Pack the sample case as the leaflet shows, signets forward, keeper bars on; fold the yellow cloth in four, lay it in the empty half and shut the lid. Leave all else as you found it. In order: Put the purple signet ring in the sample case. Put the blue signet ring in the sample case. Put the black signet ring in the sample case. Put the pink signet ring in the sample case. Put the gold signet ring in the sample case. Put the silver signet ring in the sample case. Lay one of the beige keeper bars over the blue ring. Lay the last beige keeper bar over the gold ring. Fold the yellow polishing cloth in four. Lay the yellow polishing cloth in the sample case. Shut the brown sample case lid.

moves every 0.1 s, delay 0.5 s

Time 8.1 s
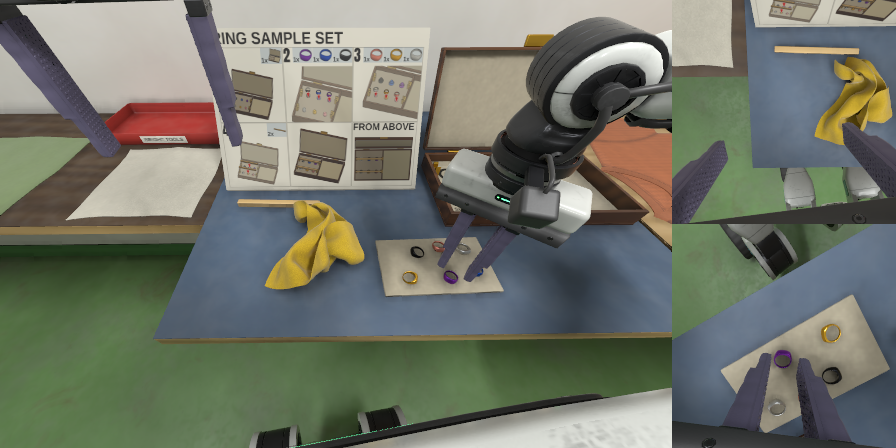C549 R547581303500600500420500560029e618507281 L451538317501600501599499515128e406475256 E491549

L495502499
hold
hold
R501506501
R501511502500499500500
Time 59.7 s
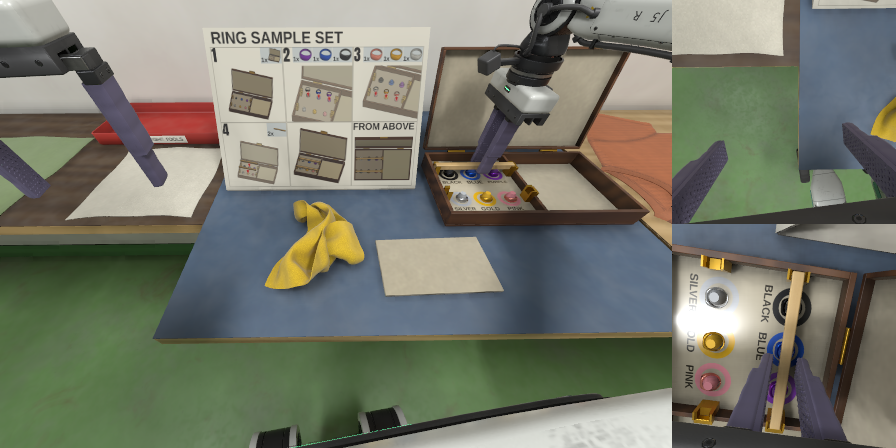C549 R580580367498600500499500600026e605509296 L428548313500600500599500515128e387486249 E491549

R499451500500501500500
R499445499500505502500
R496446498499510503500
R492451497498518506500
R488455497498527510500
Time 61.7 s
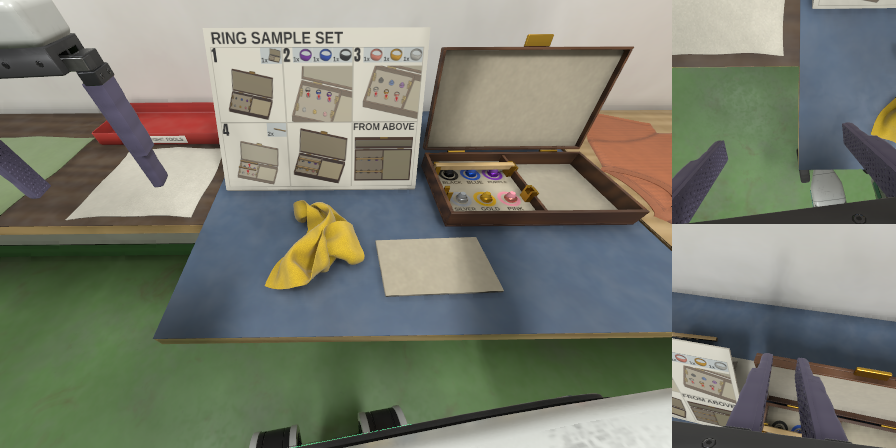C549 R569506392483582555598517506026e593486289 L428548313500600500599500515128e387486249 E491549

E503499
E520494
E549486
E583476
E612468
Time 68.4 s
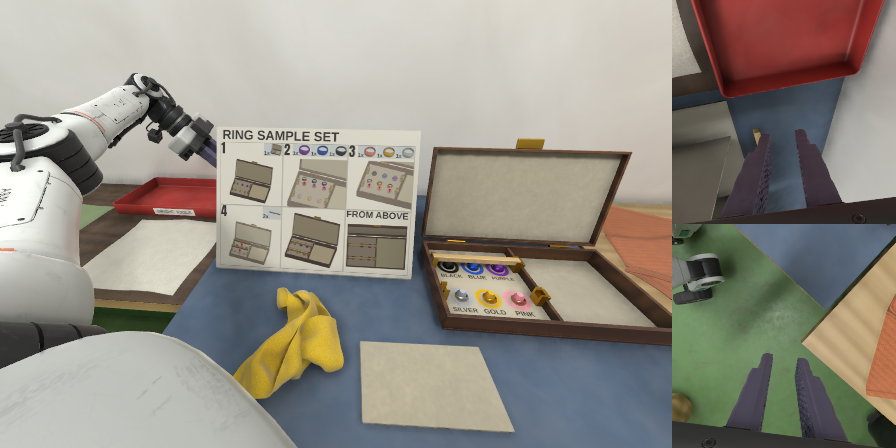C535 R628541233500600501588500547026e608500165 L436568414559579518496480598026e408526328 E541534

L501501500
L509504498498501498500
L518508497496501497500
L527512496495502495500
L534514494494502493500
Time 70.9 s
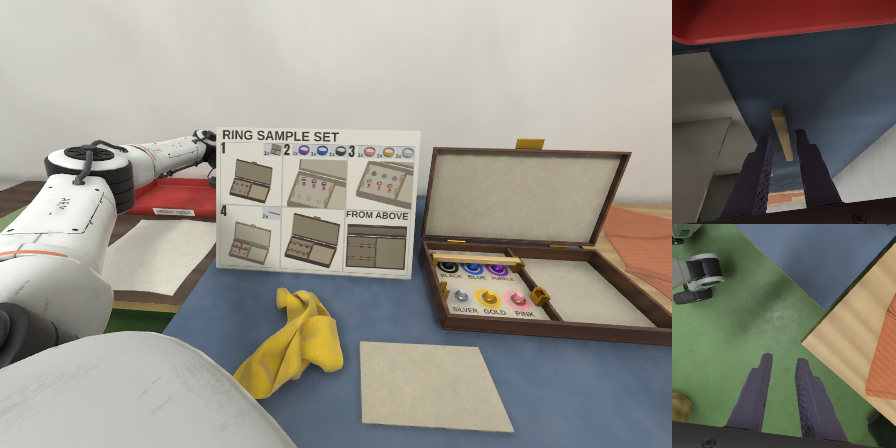C535 R628541233500600500588500547026e608500166 L469590406576565498503500600026e415535333 E541534

L500500500500500500481
L500500500
hold
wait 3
L500499500
L500493500
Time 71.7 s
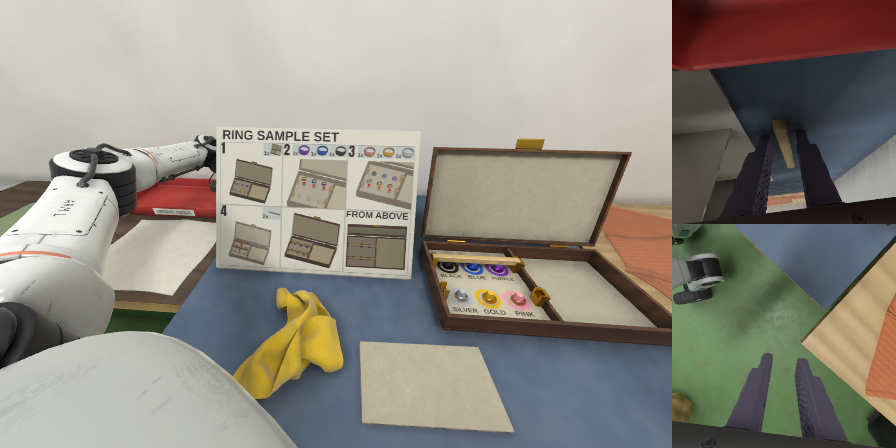C535 R628541233500600500588500547026e608500166 L469592406576565498503500600026e415536333 E541534

L499484501500499499500
L497477505501498497500
L494473509501496494500
L491471515502493491500
L488470519504491488500
L486471521504490486500
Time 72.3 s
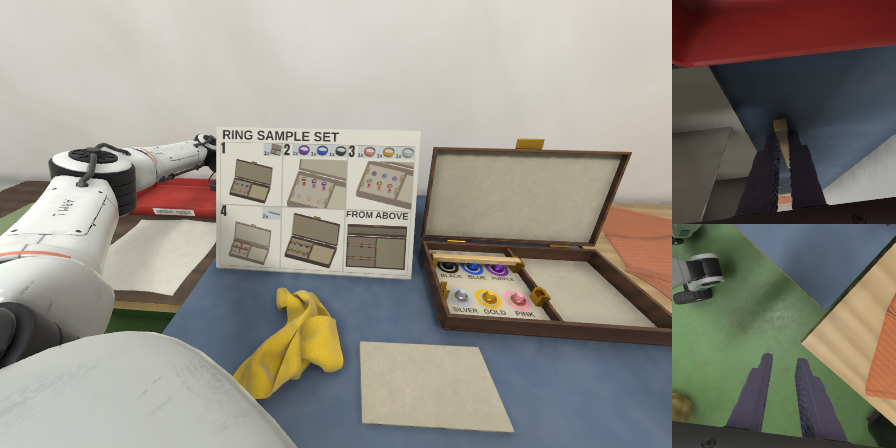C535 R628541233500600500588500547026e608500166 L469591406576565498503500600011e415535333 E541534

L486472521504489487500
L490478517503491490500
L493484512502494492500
L496492507
L499498502501499499500
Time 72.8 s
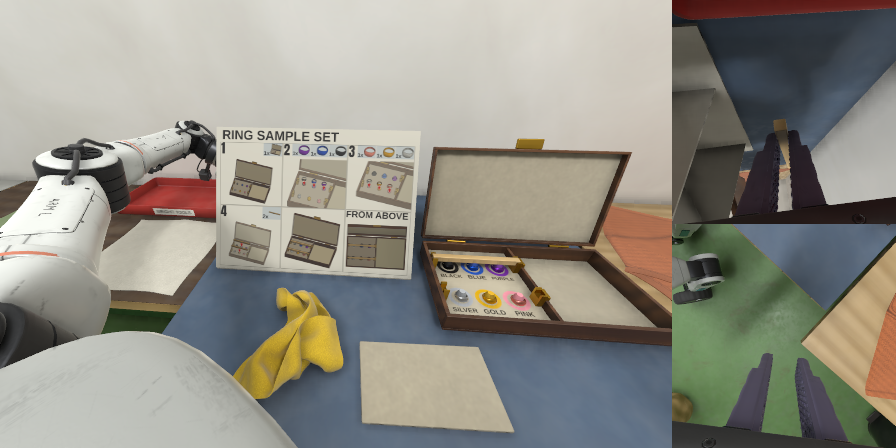C535 R628541233500600500588500547026e608500166 L465576412583555508492496600011e413534332 E541534

L500500500
hold
L500500500 B500500501
B500500508
B500500520
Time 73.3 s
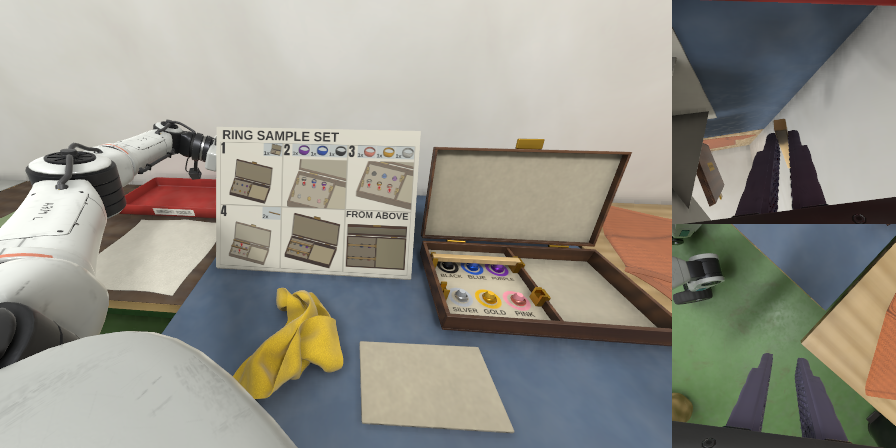C535 R628541233500600500588500547026e608500166 L460566420589539522478495597011e412536331 E541534

L498500500 B500500535
R499500501 B500500547
L498500500 B500500558
R500500501 B500500566
B500500570
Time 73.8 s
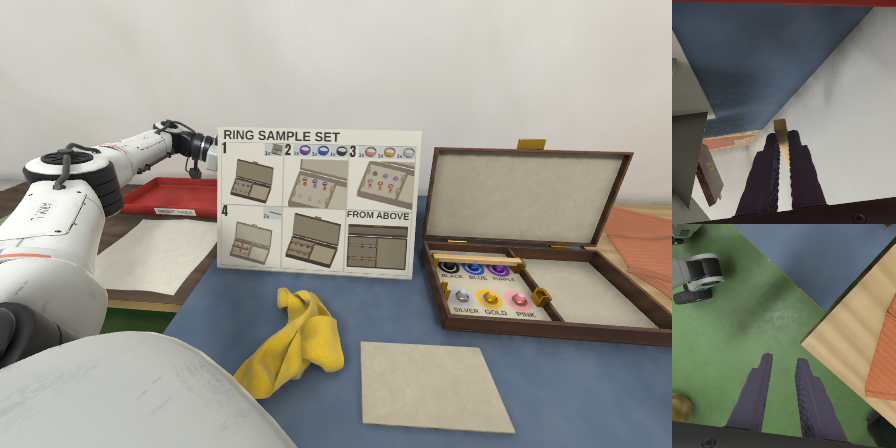C535 R628541233500600500588500547026e608500166 L460566420589539523478494597011e411536331 E541534

R500500501 B500500571
L500500499 B500500570
B500500566
B500500558
B500500548
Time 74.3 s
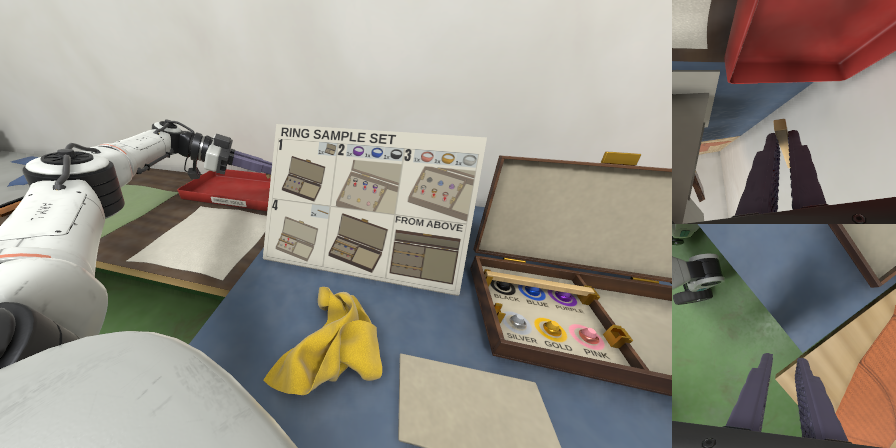C535 R628541234500600500588500547026e608500166 L459566420589539523478494597011e411536331 E541534

R500500499 B500500536
L502500500 B500500522
B500500508
R501500498 L502500501
hold
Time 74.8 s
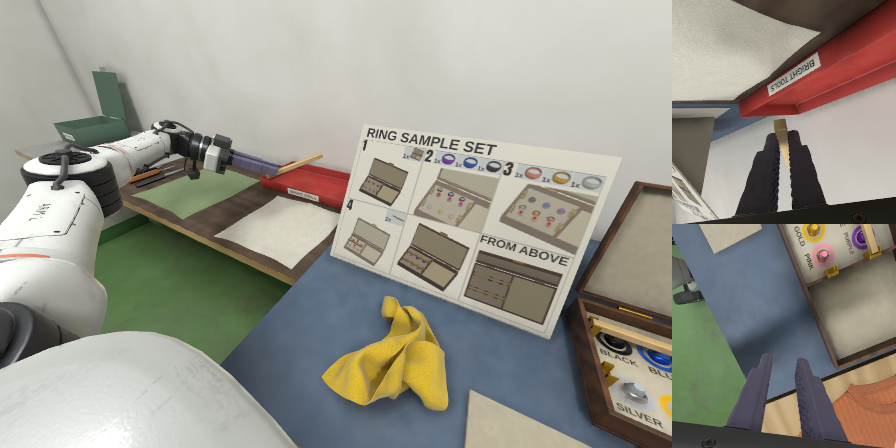C535 R628541234500600500588500547026e609500168 L459566420589539523478494597011e409536329 E541534

hold
hold
L500500500 E497501
E480506
E451515
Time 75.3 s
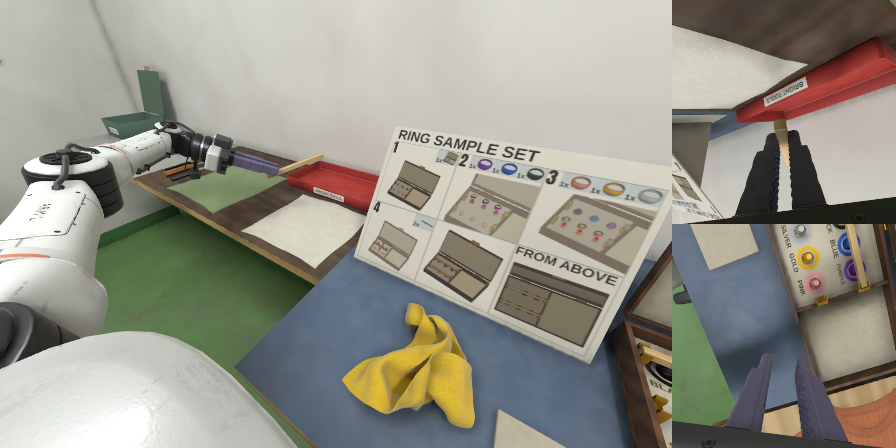C535 R628541233500600500588500547026e608500166 L460566420589539523478494597011e411536331 E541534

E416525
E389533
E374537
E376537
E394531
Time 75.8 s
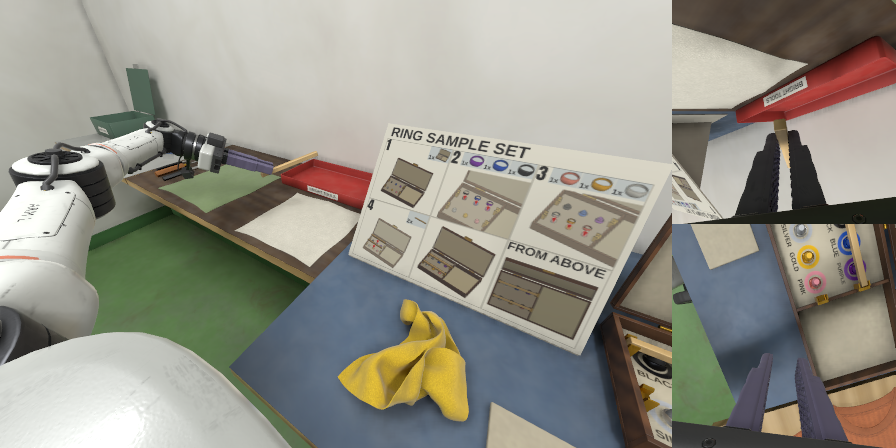C535 R627541239500600500586500551026e610500171 L451566419588539527474494596011e406535327 E539535

E426522
hold
hold
hold
hold
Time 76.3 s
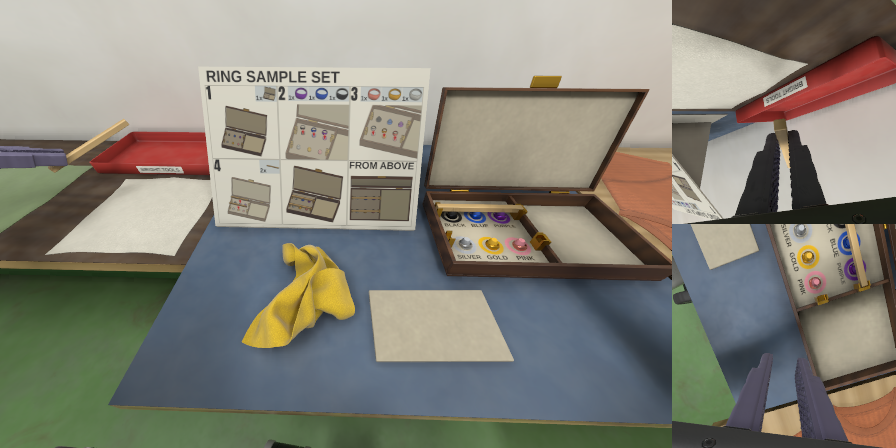C547 R595537317500600500537500593026e623496253 L346562352553539575420494560011e366531252 E501546

hold
hold
hold
L510499497498505501500
L523498493496511502500
L538496489495518503500
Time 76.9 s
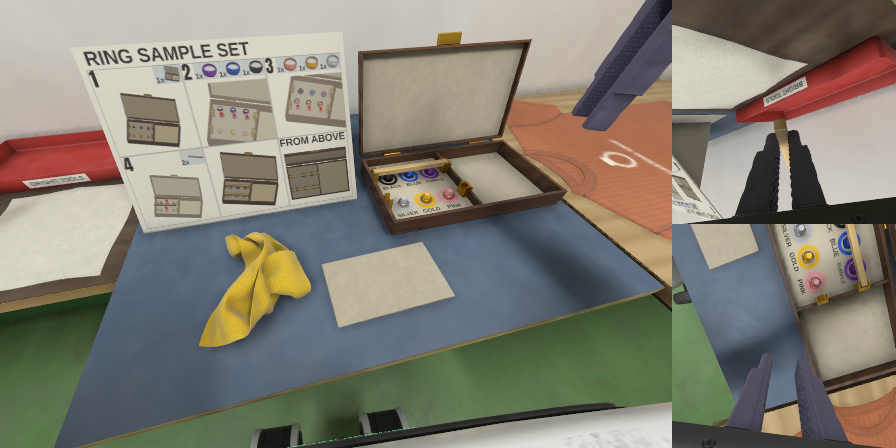C549 R582536330500600500523500597026e619495270 L330561330542539582413494548011e365531234 E493549

L549496484493524504500
L555496482492526505500
L557495482492527506500
L557495483493525506500
L557496486494522506500
L557497490495519505500e500495497
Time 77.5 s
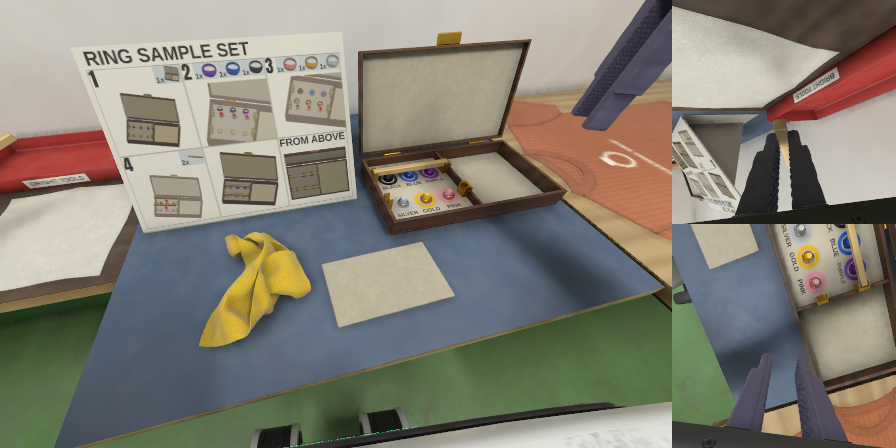C549 R582536330500600500523500597026e619495270 L345560325559548565428495569011e365528234 E493549

L557498494496516504500e501494497
L558499498497511502500
L558499501498508501500
L558499505
L559500509500501500500
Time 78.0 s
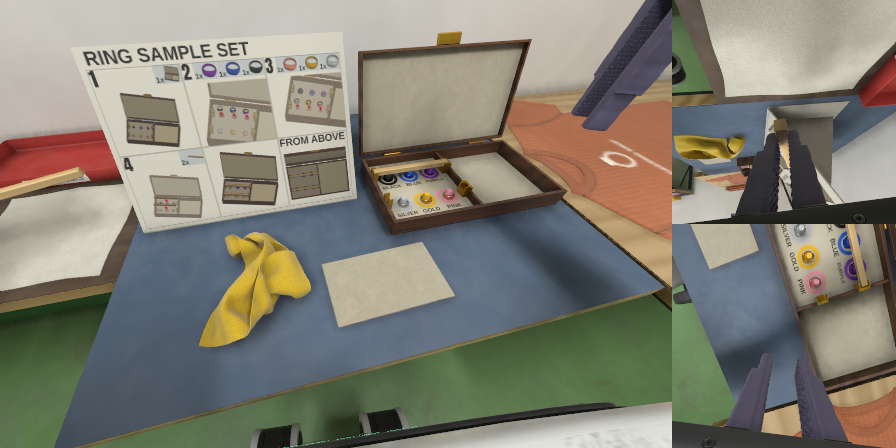C549 R582536330500600500523500597026e619495270 L373558317572561532461498592011e365526233 E493549

L559500510
L559500510500500499500e502494508
L559501510e504490515
L558500510
L558500511500500499500
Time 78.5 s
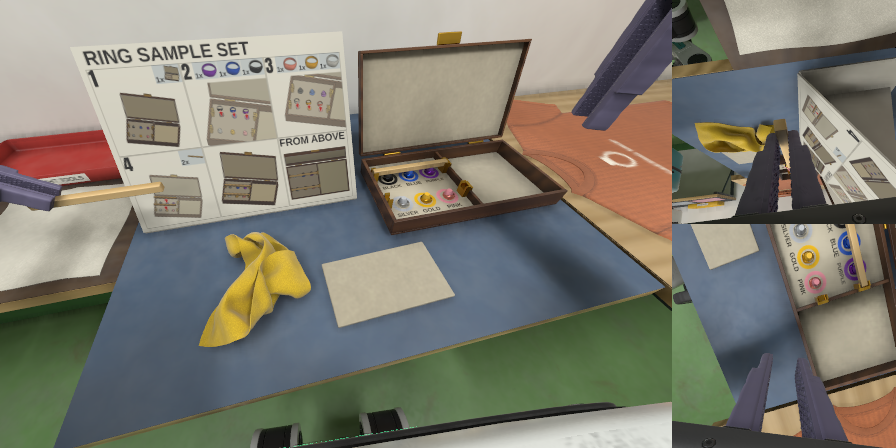C549 R582536330500600500523500597026e619495270 L405557318574565518476500597011e365524232 E493549

L558500511
L557501511
L556500512e514486529
L556499512e517484530
L555500512e521486533
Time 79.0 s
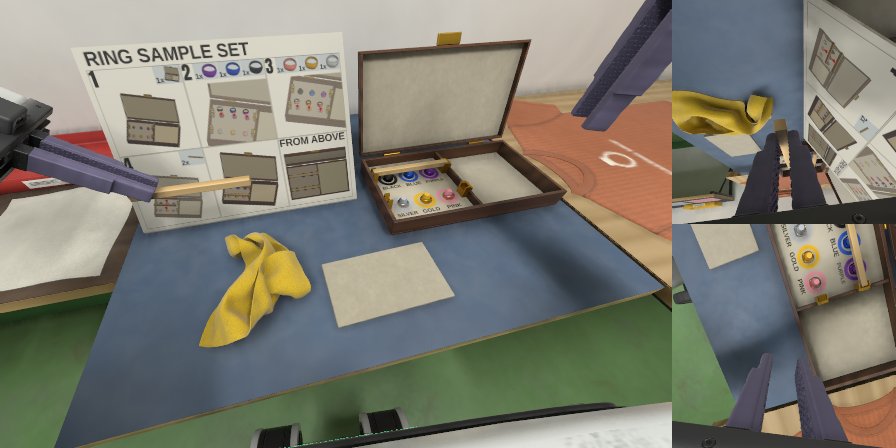C549 R582536330500600500523500597026e619495270 L440558324574566517477500597011e367520241 E493549

L555500512
L554500513
L554499513
L554499513
L554500513501500500500e538486530
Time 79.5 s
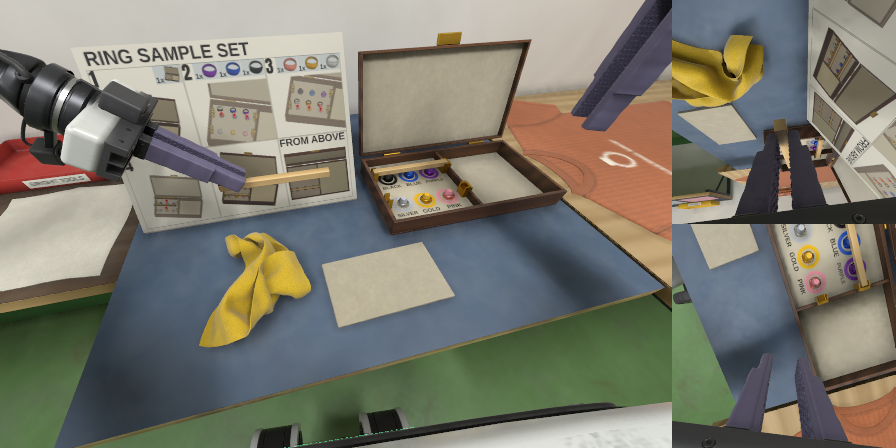C549 R582536330500600500523500597026e619495270 L471558329574566517478501597011e376513258 E493549

L554500513
L555500513
L554500513
L552502512
L547507511
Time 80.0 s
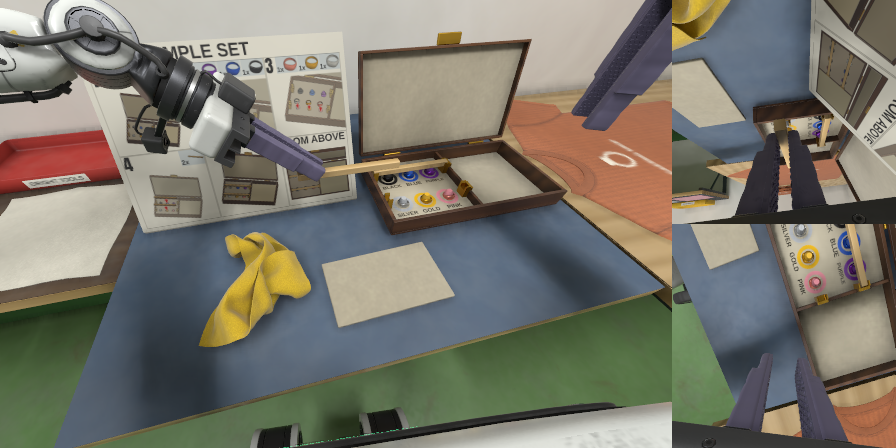C549 R582536330500600500523500597026e619495270 L497558335574566516478501598011e389508272 E493549

L535516509
L522524506
L510525504
L503521502
L501512500
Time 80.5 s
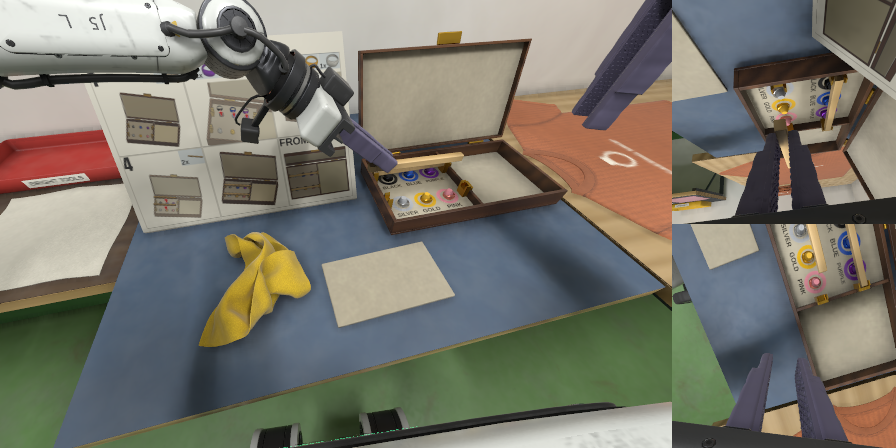C549 R582536330500600500523500597026e619495270 L528560341573566516479500598011e417504288 E493549

hold
L500500500
hold
L500501500
L500507501
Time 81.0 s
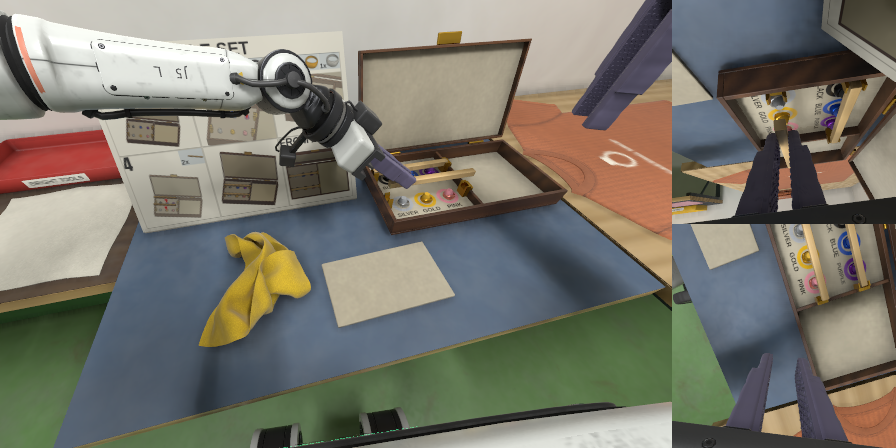C549 R582536330500600500523500597026e619495270 L534570343574565517478500598011e422509292 E493549

L501513501e504502502
L501513501500499500500e504502502
L500510500
L500509500
L500508500
hold
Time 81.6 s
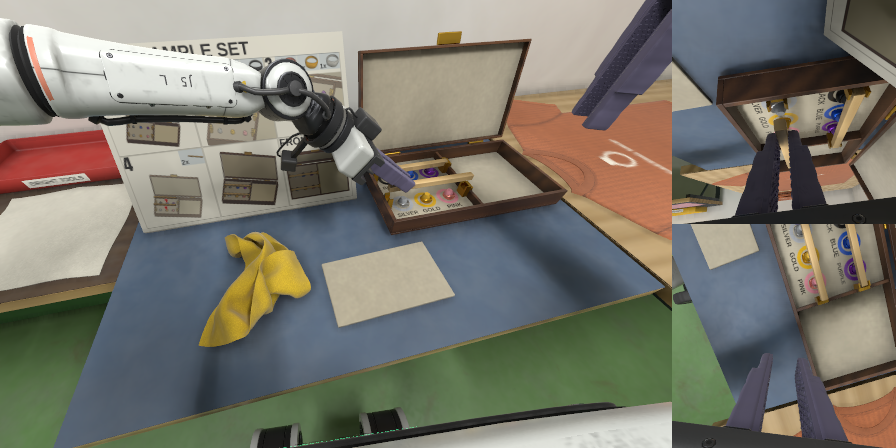C549 R582536330500600500523500597026e619495270 L534573343574566517478500598011e422510292 E493549

hold
hold
L500500500500500500519
hold
hold
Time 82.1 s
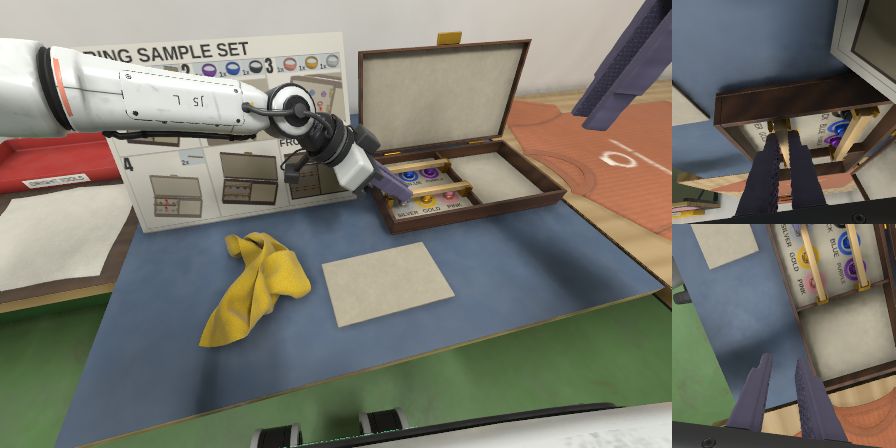C549 R582536330500600500523500597026e619495270 L534578343574565518477500597011e423512293 E493549

hold
L499498500
L497489500
L495478499
L491469495499503502500
L486465491499506504500
L479475485499512508500
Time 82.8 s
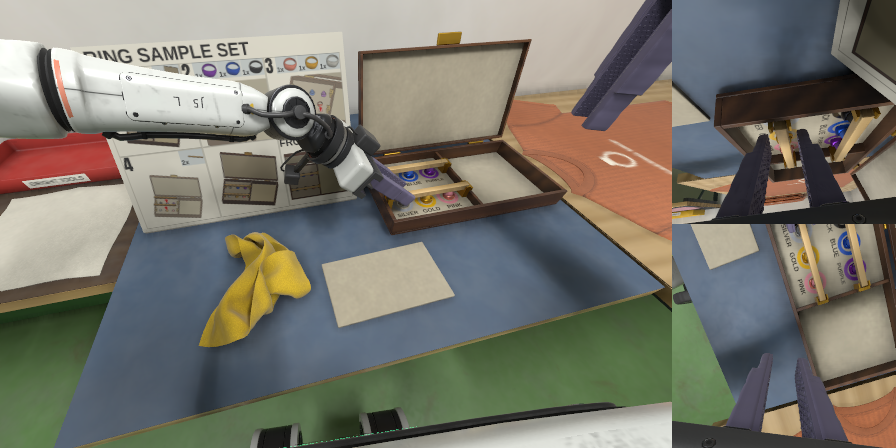C549 R582536330500600500523500597026e619495270 L534578343574565518477500597030e423512293 E493549

L473490476500520512500
L465503468501529517500
L458510462503535521500e505493499
L455512461506538522500e506487497
L453512462509538521500e503485495
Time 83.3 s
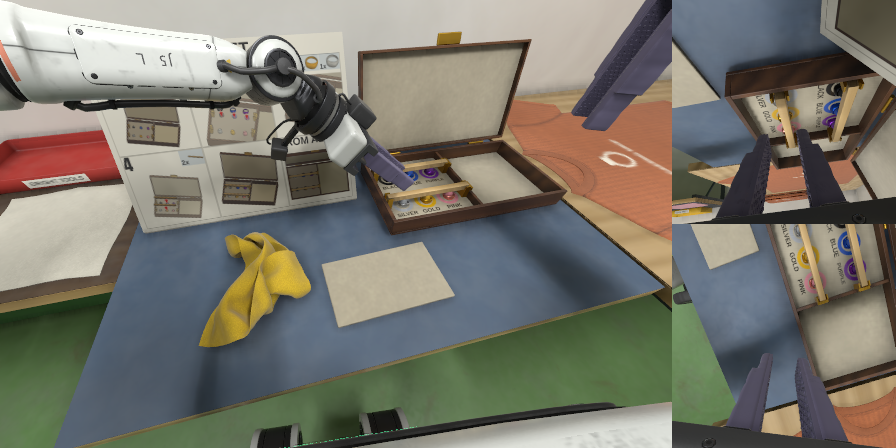C549 R582536330500600500523500597026e619495270 L529564340572569513483500599030e419506290 E493549

L452512464512538520500e497483491
L453511466515538519500
L456509469516537515500
L462508473515533512500
L472507481512525508500
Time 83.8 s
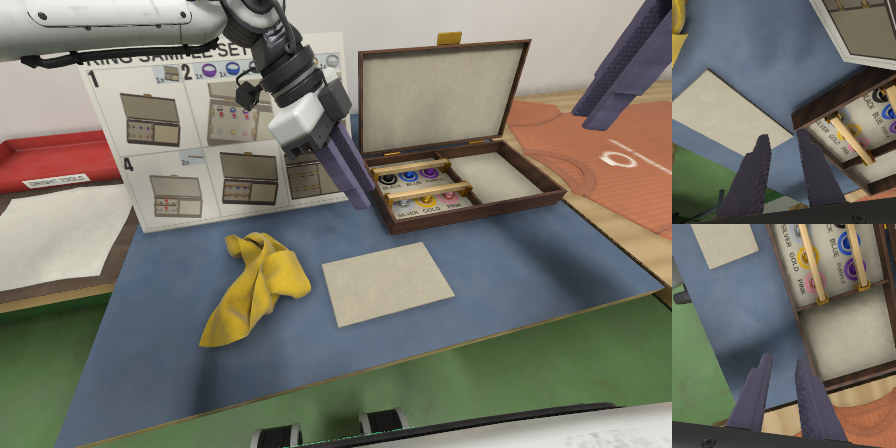C549 R582536330500600500523500597026e619495270 L510566324546588486535497594030e419503288 E493549

L482504488508516505500
L491502494504508502500
hold
hold
hold
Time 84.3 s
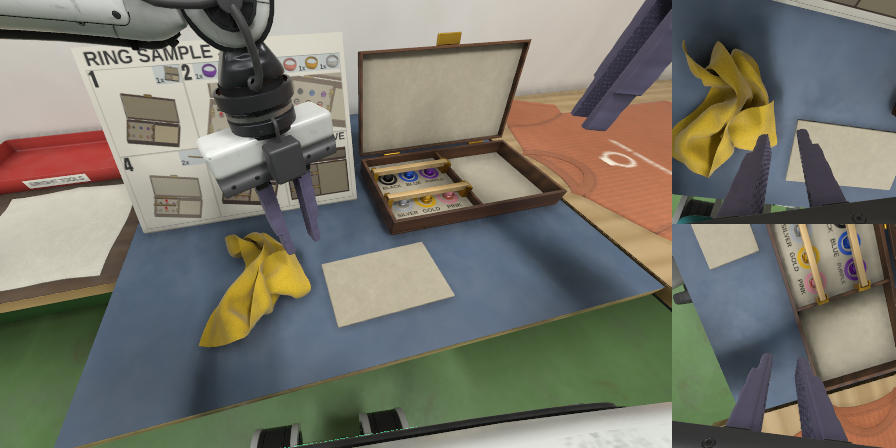C549 R582536330500600500523500597026e619495270 L485571305508600497589495545030e410494280 E493549

hold
B498500509
B495500525
R499500500 B491500541
L499500499 B488499554
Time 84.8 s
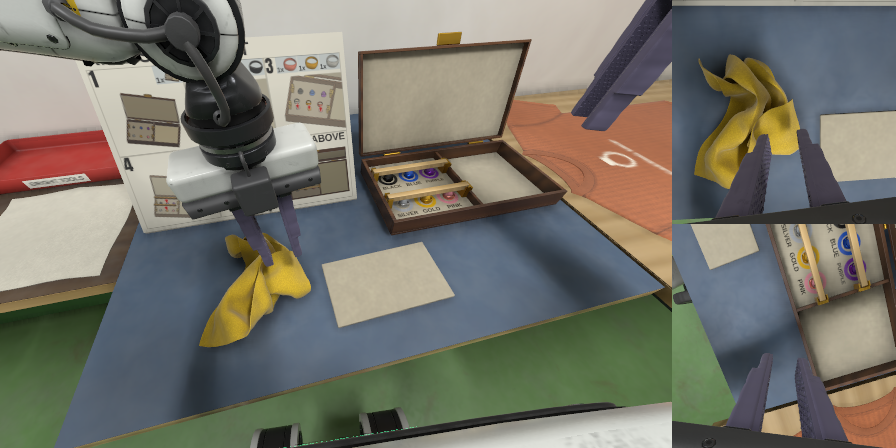C549 R582536330500600500523500597026e619495270 L481572303505600502593494535030e407493278 E493549

R499499500 L499500499 B486499563
B485499566
R499500500 B486499564
B488499558
B490500547
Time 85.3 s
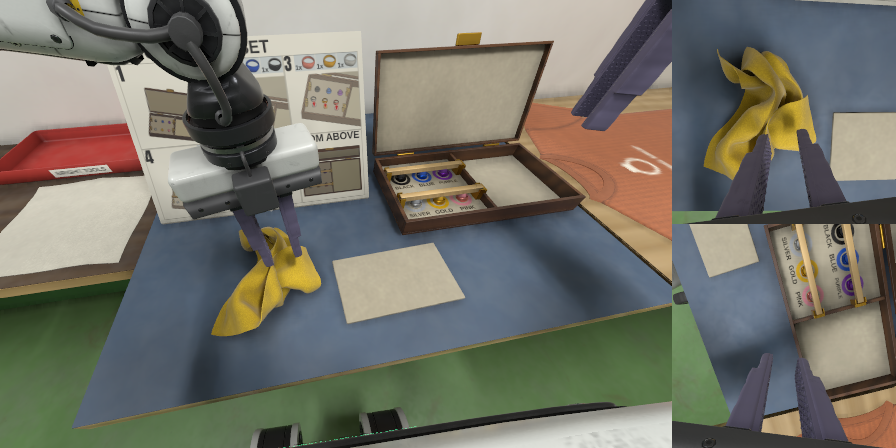C549 R582536330500600500523500597026e619495270 L482572303505600502593495535030e408493278 E493549

B493500532
R501500500 B497500514
R502500500 L502500501
hold
L500500500
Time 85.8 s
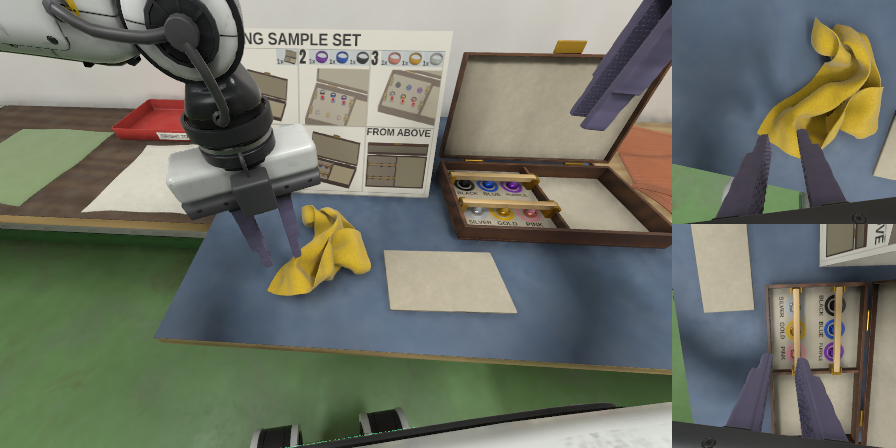C549 R582536330500600500523500597026e619495271 L481572303505600502593494535030e407494278 E493549

hold
hold
hold
L501510500500502500500
L501520500500504500500
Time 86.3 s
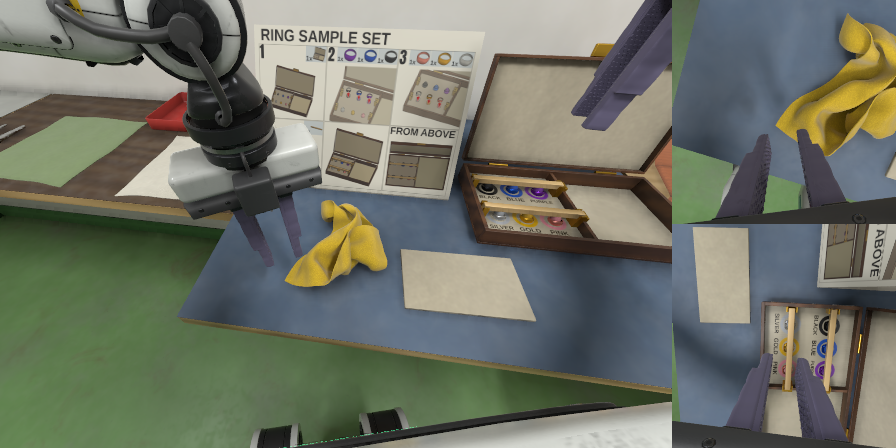C549 R582536330500600500523500597026e619495270 L482572303505600502593495535030e408493278 E493549

L501527500500506500500
L502528500500506500500
L502524500500504500500
L501519500
L500514500
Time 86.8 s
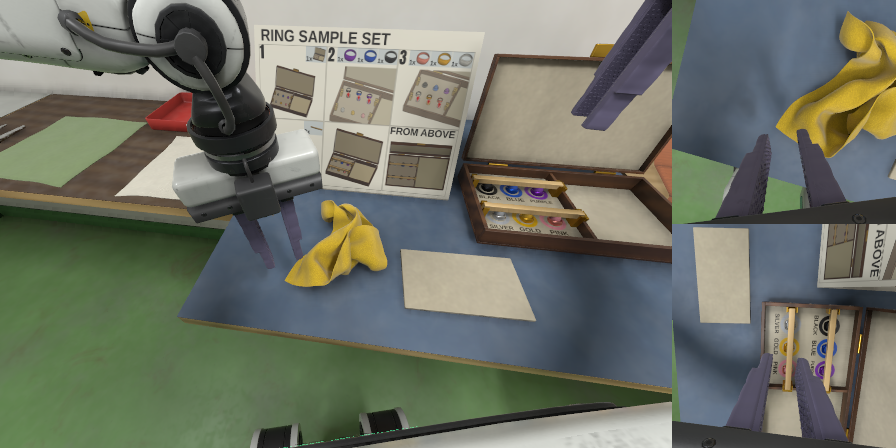C549 R582536330500600500523500597026e619495270 L482575303505600502594495533030e408494279 E493549

L500511500e502501502
L500507500
hold
hold
hold
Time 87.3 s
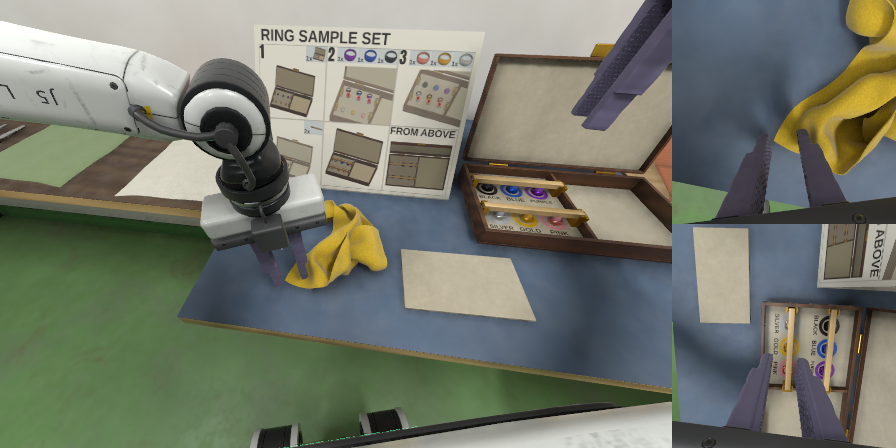C549 R582536330500600500523500597026e619495270 L482588303505600501596495527030e409501283 E493549

L500502500500501500490
L500502500500501500490
L500502500500500500490
L500502500500500500490
L499502500500500500490
L499502500500500500490
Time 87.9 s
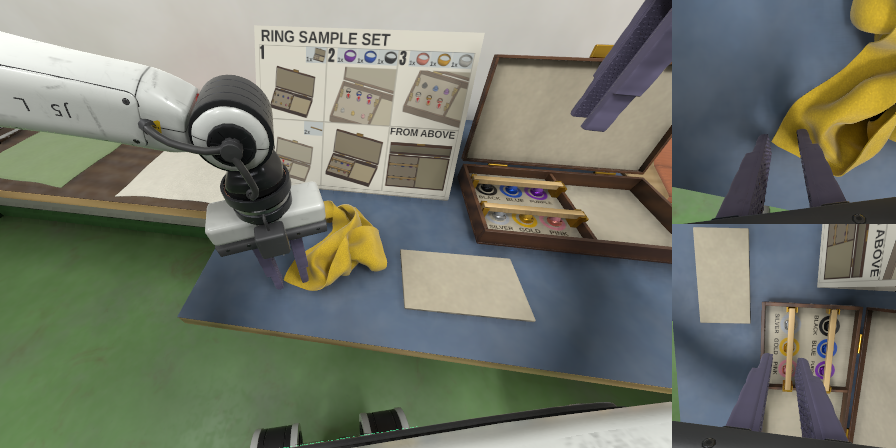C549 R582536330500600500523500597026e619496270 L482590303505600501596495527030e410501284 E493549

L499502500500500500495
L499502500500500500495
L499502500500500500495
hold
hold
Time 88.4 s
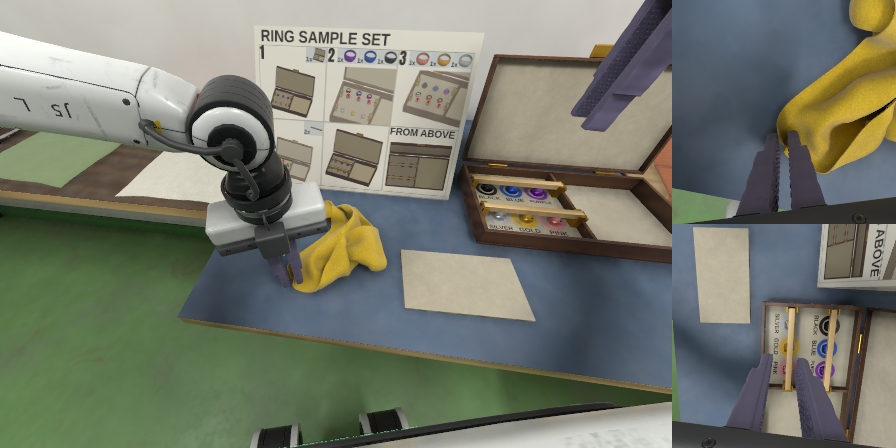C549 R582536330500600500523500597026e619495270 L483590303505600502596495526010e410501284 E493549

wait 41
R500500500500500500540 L498494500499496501500
R500500500500500500540 L498484501498491501500
R500500500500500500540 L498471503499486500500
R499500500500500501540 L498461503498482499500
R492502498501500503540 L497456504498480499500e498480486
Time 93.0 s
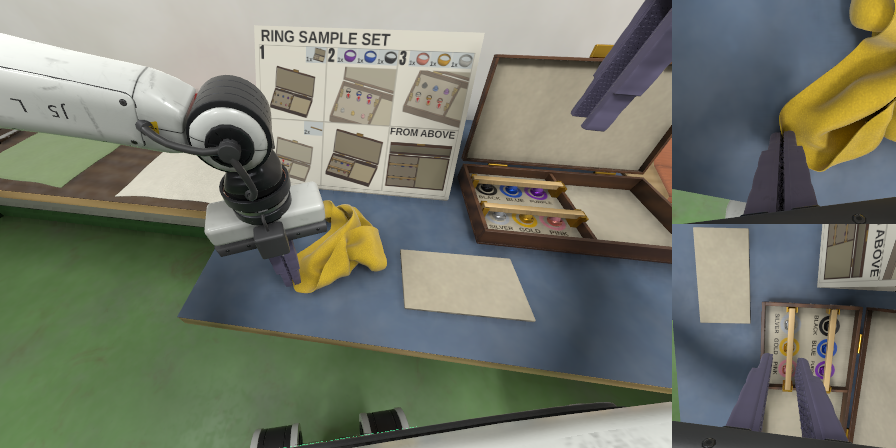C549 R582536330500600500523500597026e619495270 L483590303505600502596494526002e409501284 E493549

R483505497502499507534 L497454504497478499500e499478485
R472508494502498512500 L497453504497475499500
R463510492503498516500 L497454506497472498500
R457512491504498518500 L496457507497467498500
R454512490504497520500 L496458508497463497500e501481483
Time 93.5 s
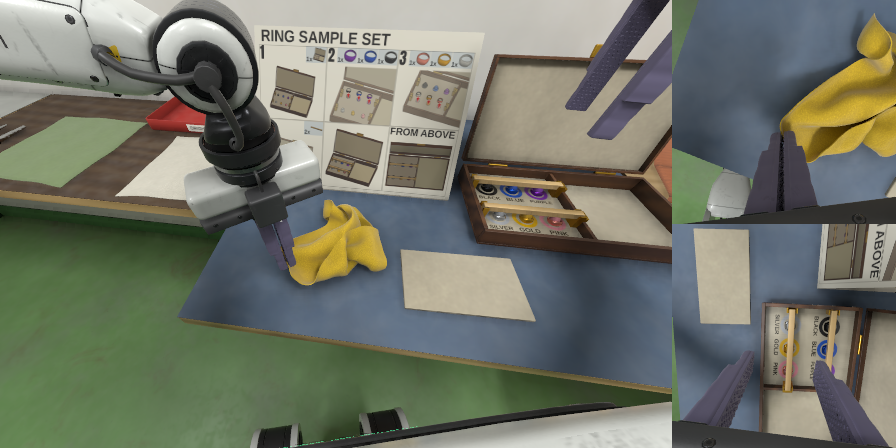C549 R581536330499600501523500597066e619496270 L482576304506600500588495548002e408496281 E493549

R453512489504497521500 L496463509498460496500e500481481
R452511489503497522500 L496468509498457496500e499483481
R452511489503497522500 L495470510499456495500e499484481
R453511489503498521500 L495470511500457495500e500484480
R453510489503498521500 L495470511501457495500e503484479
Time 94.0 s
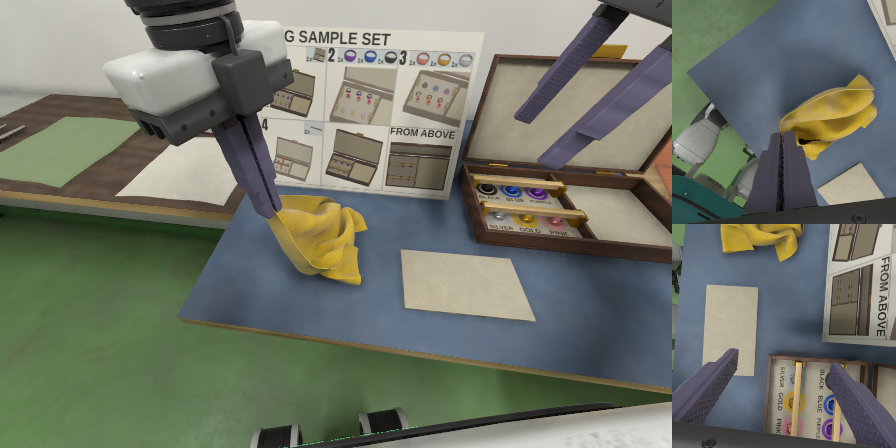C549 R563541326473596506520499598100e624502268 L480551307510600499549496587002e408486273 E493549

R454509489503497521500 L494470511502457495500e505483478
R458509489502497520500 L494470512502457496500e508482478
R462508490502498518500 L493470512503457496500e510485483
R472506493502499514500 L493471512504457497500e509490489
R482504496501499510500 L492471511505458497500e510492494
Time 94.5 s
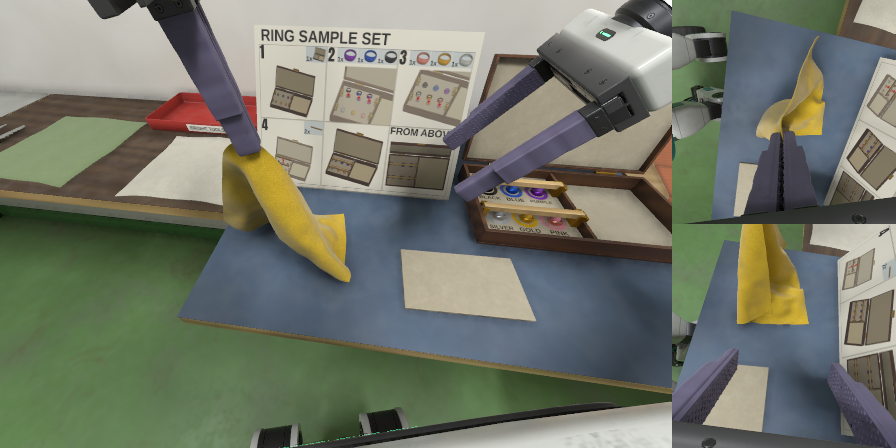C549 R537547320439578510515500599100e630513264 L477533313517598508470498596002e407476262 E493549

R491502498 L492473510505461498500e512494498
L493477508504467498500
L494484507503474499500
L496492505502481500500e511496500
L498504503501488500500e501502506
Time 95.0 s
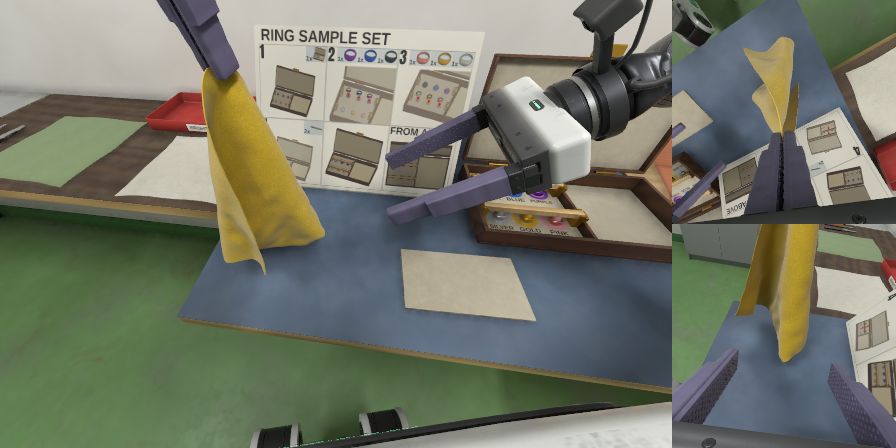C549 R517551315417555509511500599100e632520263 L473516319511596526410499543002e412468252 E493549

L499513502501494500500e496503505
L499516500
R500500500 L500514499
L500509500500500500500
hold
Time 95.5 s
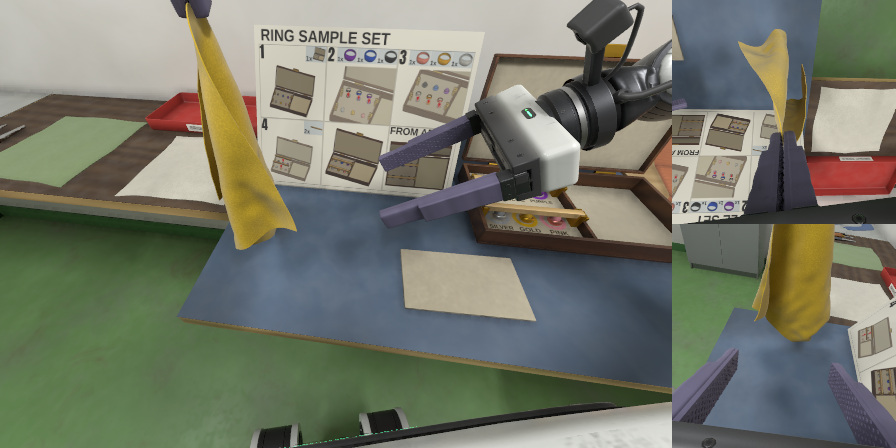C549 R516551315416553509511500599100e632521263 L470507323498594534400500493002e419465251 E493549

hold
hold
hold
hold
hold
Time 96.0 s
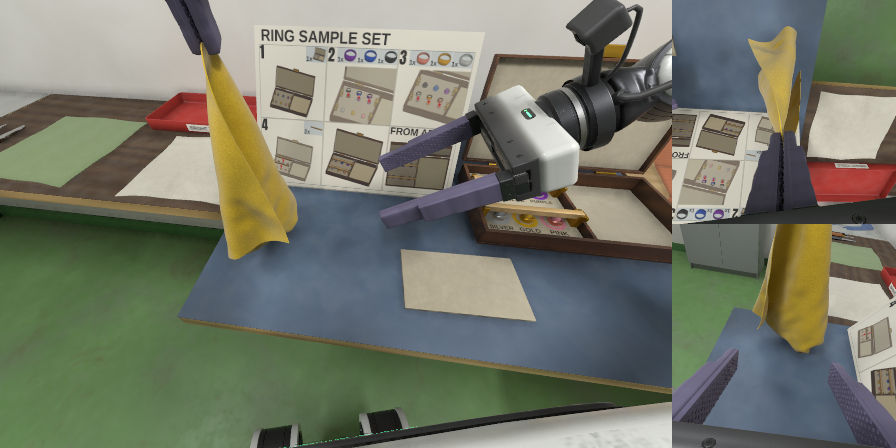C549 R516552315416553509511500599100e632521263 L470514323497594534401500490002e416466252 E493549

hold
hold
hold
hold
hold
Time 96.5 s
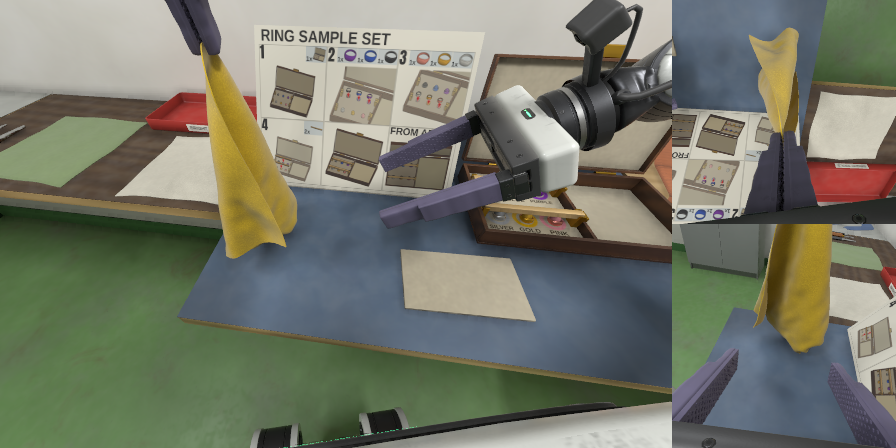C549 R516552315416553509511500599100e632521263 L470514323497594534400500490002e416466252 E493549

hold
hold
hold
hold
hold
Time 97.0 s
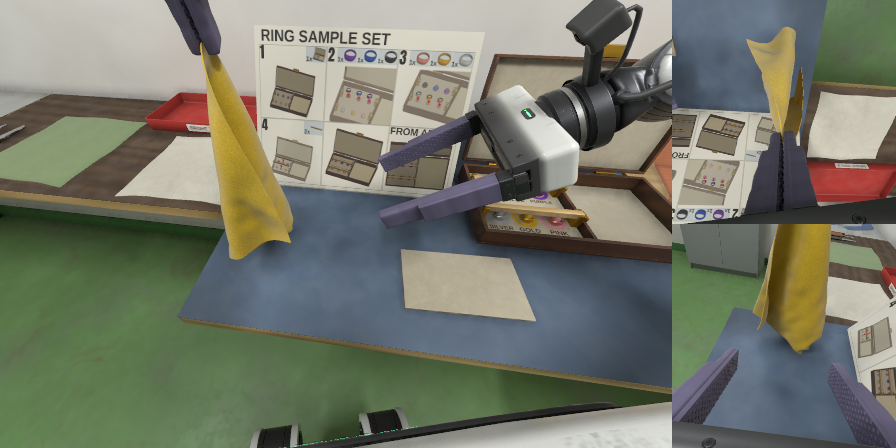C549 R516552315416553509511500599100e632521263 L470514323497594534400500490002e416466252 E493549

hold
hold
hold
hold
hold
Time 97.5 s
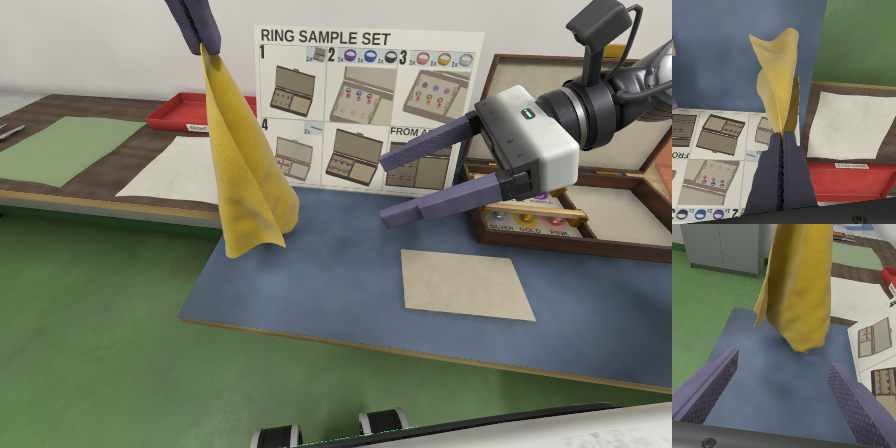C549 R516552315416553509511500599100e632521263 L470514323497594534400500490002e416466252 E493549

hold
hold
hold
hold
hold
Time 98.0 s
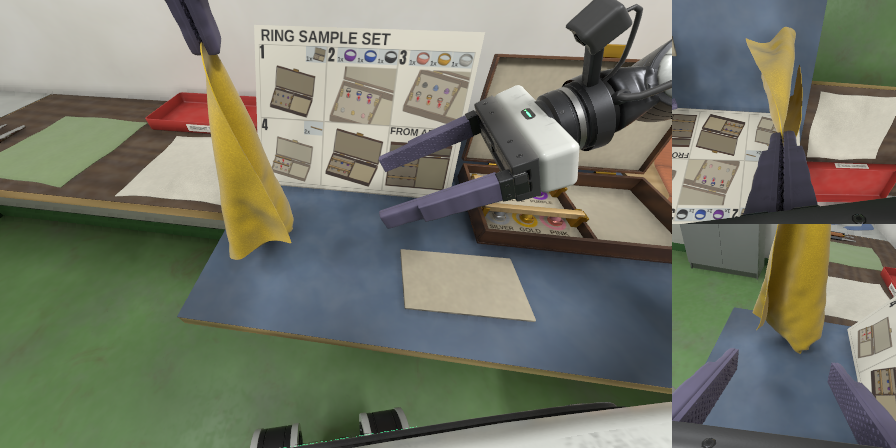C549 R516552315416553509511500599100e632521263 L470514323497594534400500490002e416466252 E493549

hold
hold
hold
hold
hold
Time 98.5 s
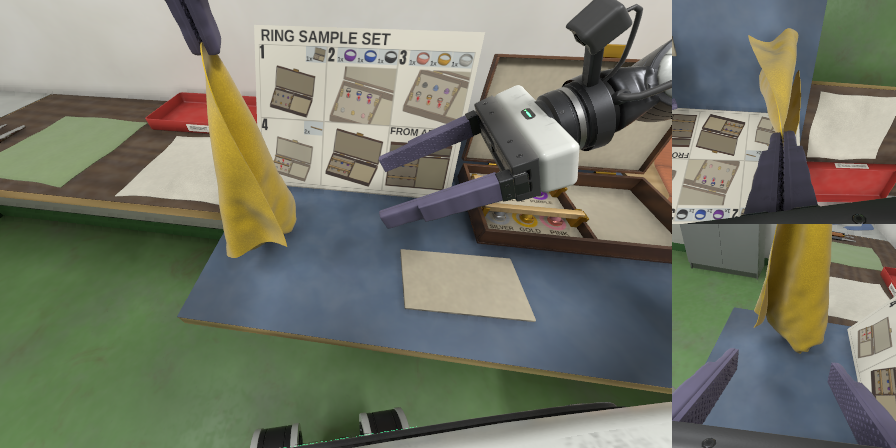C549 R516552315416553509511500599100e632521263 L470514323497594534400500490002e416466252 E493549

hold
hold
hold
hold
hold
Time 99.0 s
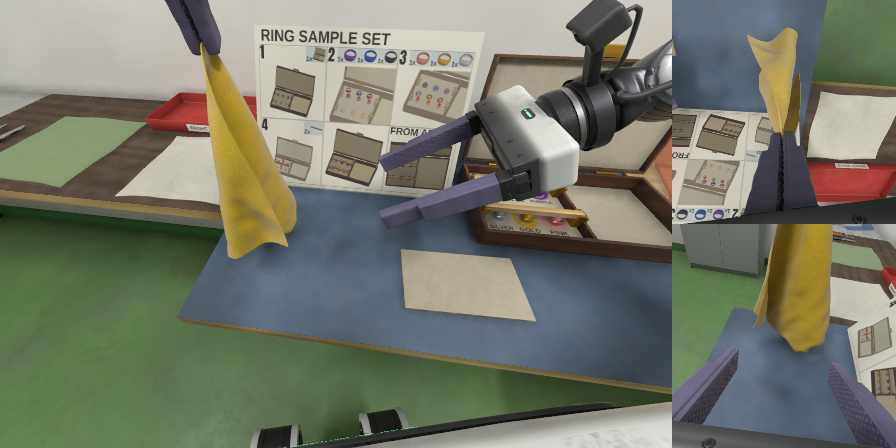C549 R516552315416553509511500599100e632521263 L470514323497594534400500490002e416466252 E493549

hold
hold
hold
hold
hold
